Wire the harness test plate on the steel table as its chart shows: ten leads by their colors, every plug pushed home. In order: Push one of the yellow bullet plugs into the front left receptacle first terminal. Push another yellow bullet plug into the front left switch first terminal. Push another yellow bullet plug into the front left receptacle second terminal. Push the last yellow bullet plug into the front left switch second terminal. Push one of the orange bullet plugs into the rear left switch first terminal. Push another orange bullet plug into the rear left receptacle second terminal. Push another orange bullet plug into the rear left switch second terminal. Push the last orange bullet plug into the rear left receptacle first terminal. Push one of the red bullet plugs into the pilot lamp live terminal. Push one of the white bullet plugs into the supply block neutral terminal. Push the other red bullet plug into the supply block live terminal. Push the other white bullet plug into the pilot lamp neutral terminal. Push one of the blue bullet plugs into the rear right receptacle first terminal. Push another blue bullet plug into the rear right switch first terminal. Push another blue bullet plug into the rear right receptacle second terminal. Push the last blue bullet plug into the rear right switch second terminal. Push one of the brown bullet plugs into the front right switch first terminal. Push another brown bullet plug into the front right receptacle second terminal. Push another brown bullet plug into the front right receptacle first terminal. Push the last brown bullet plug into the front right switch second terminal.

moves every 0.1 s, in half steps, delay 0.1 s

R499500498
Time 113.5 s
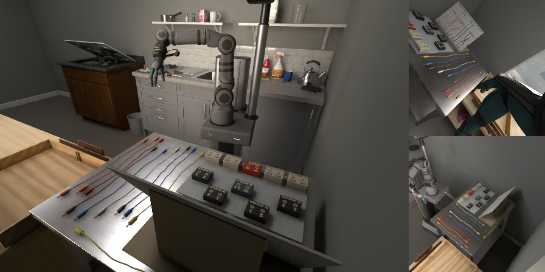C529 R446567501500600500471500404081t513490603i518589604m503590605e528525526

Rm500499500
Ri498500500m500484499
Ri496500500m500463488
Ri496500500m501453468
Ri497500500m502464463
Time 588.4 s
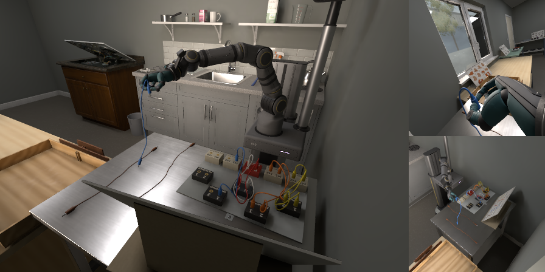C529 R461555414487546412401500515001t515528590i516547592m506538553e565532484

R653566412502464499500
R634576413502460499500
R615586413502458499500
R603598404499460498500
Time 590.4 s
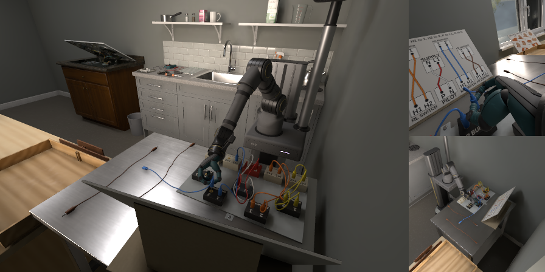C529 R509618374527547416405500470002t515528591i517547592m506538553e558544466

hold
hold
hold
hold
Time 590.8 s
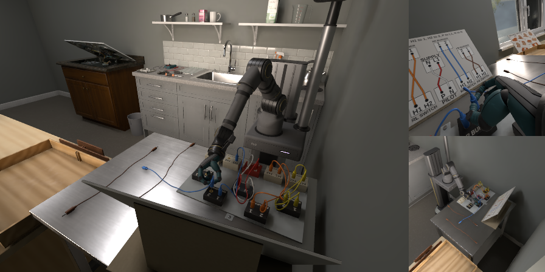C529 R509618374527547416405500470002t515528591i517547592m506538553e558544466

R500506500
R498514501
R498518501
R497516500
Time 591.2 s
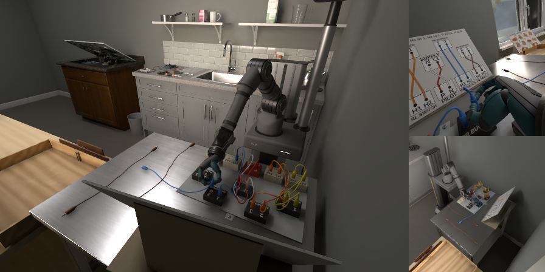C529 R509620374527547416405500470002t515528591i517547592m506538553e557545465

R497512500
R497510500
hold
R500504500
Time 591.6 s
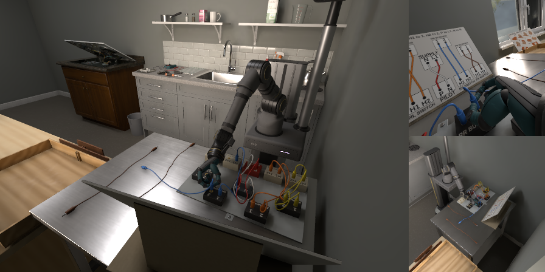C529 R509621374527547416405500470002t516528591i517547592m506538553e557546464

Rt501509496i500492495
Rt501510495i500490494
Rt502512494i501489493
Rt502513494i501488492
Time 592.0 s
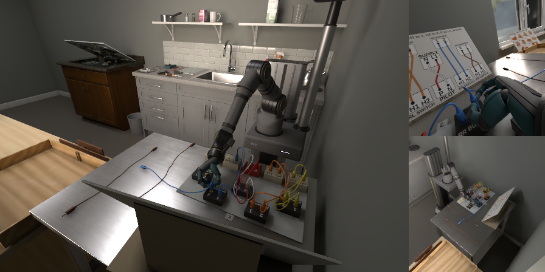C529 R509621374527547416405500470002t516528591i517547592m506538553e557546464

Rt502514493i502486491
Rt502516492i503485490
hold
hold
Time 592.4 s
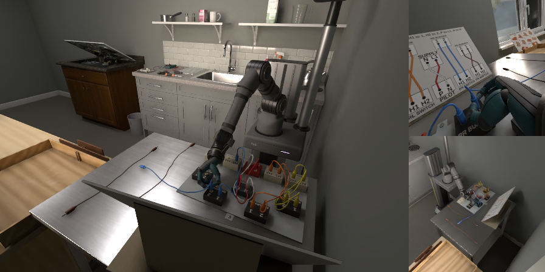C529 R509621374527547416405500470002t516529591i516548592m506538553e557546464

Ri503485489
hold
hold
hold
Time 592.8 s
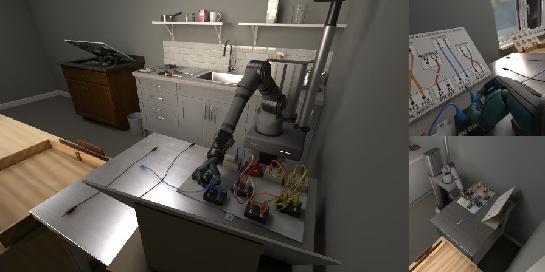C529 R509621374526547416405500470002t516529591i515548592m506538553e557546464

R501504502
hold
hold
hold
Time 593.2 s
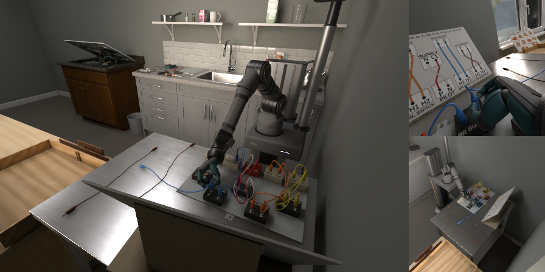C529 R509621374526547416405500470002t516529591i515548592m506538553e557546464

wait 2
R501506502t501517490i504483487
R501508502t501518489i504481486
R502508503506500501500t502519489
R502506503512500503500i504481485
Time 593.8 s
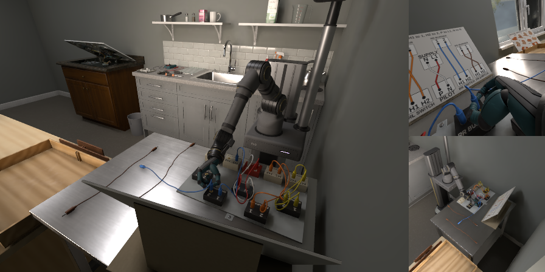C529 R509622374526547416405500470002t516529591i516548592m506538553e557546464

R501504502516500506500i504481485
R501502502518500504500
R500504503512500506500
R501506504507500507500
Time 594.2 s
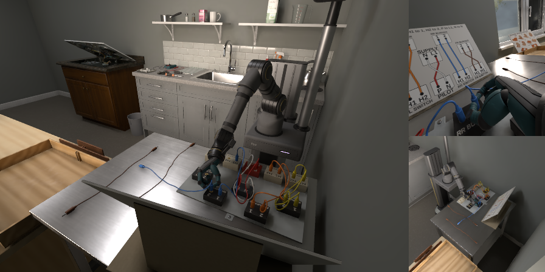C529 R509622374525554420405500470001t516529591i516548592m506538553e558545464

R501508504501500509500
R501510504500500507500
R501512504499500508500
R501512502499500508500
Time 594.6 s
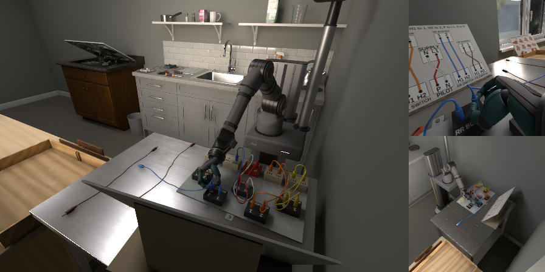C529 R509622374523556420405495470001t517529591i516548592m506538553e559545463

R501512502499500508500
R501514502499500508500
R501514502499500508500
R501516502499500508500t499518489
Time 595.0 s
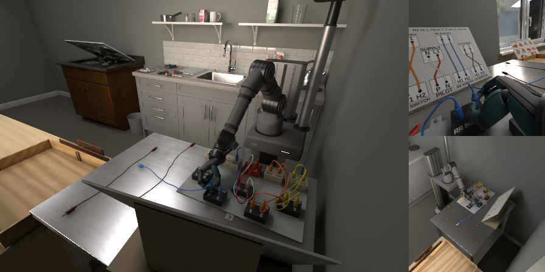C529 R509623374520555419405489470001t518529590i516547592m506538553e560546461

R501516502499500508500
R501516502500500507500
R501518502500500507500
R501518502500500507500
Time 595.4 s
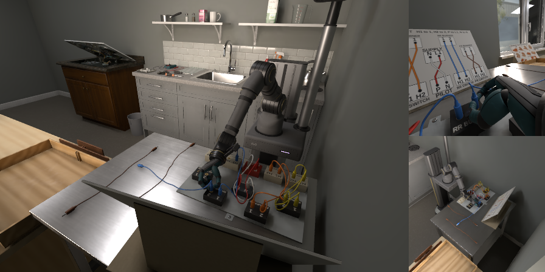C529 R509623374517555418406485470001t519529590i516547591m506538553e560546460

R502520503499500506500
R501516502497500507500
R502516503
R501518502
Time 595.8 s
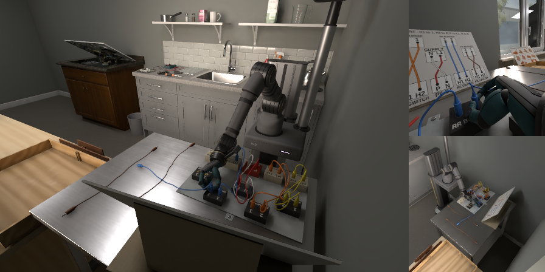C529 R509624374515554417407481470001t519529590i516547591m506538553e560547459

hold
Rt497518489
Rt499518488i504482487
hold
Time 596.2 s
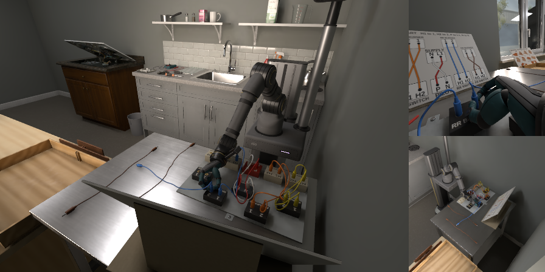C529 R509625374514554417407479470001t519529590i516547591m506538553e560548458

hold
hold
hold
hold
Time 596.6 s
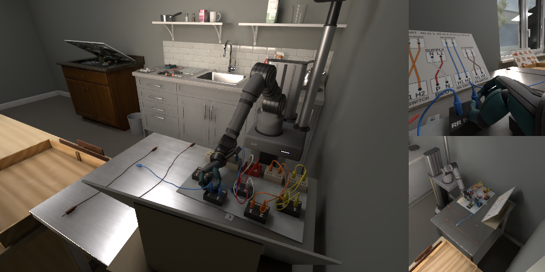C529 R509625374514554417407479470000t520530590i516548591m506538553e560548458

hold
hold
hold
hold
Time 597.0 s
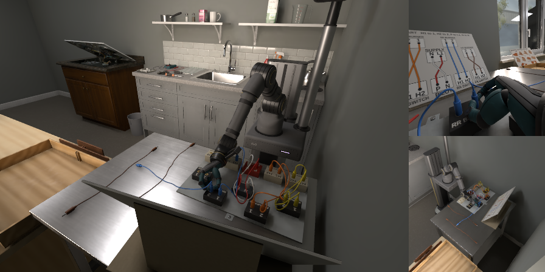C529 R509625374514554417407479470000t520530590i516548591m506538553e560548458

Rt497517489
hold
hold
R501508502t498512493i503486491
R500502500t499504498i501495498
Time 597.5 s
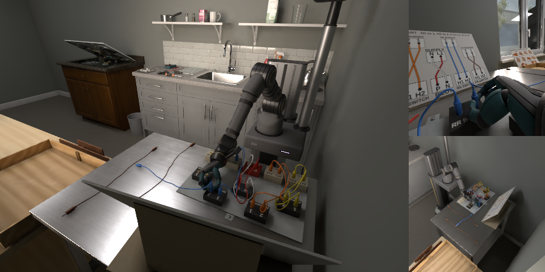C529 R509625374514554417407479470000t520530590i515548591m506538553e560548458

Rt500499500i500501500
Rt500499500
R502502499t500498500i500502500
Rt500498500i500502500
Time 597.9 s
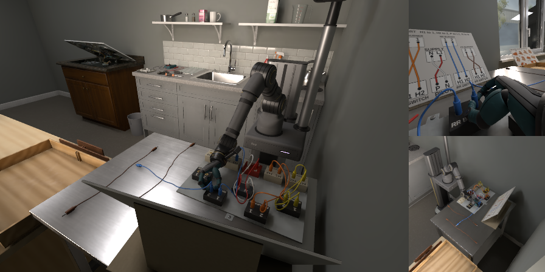C529 R509625374515555418407480470003t520528590i515550592m506538553e561547459

Rt498493500i499507499m500499502
Rt496494501i499507500m500499505
Rt495496501i499505500
Ri500501500m500500505
